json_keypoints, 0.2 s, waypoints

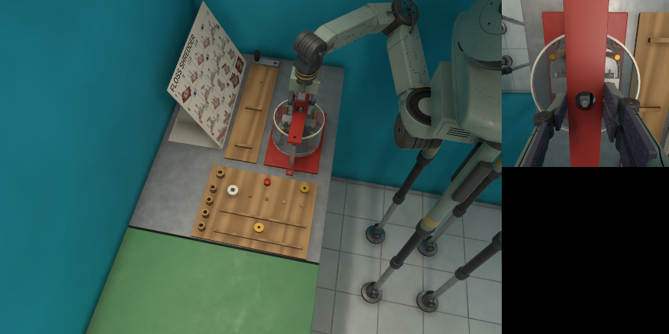R 569 -64 968, 0 0 -100, 100 1 0, 42. Base. Camera 534 832 2009, 11 -52 -84, -98 -21 0
{"arm": {"points": [568.5, -64.4, 1088.4, 538.1, -64.5, 968.2, 599.8, -64.2, 968.5]}, "base": [0.0, 0.0, 0.000]}

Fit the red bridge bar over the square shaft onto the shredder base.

{"arm": {"points": [569.5, -64.3, 1067.1, 542.4, -64.5, 947.2, 595.9, -64.2, 947.1]}, "base": [0.0, 0.6, 0.000]}
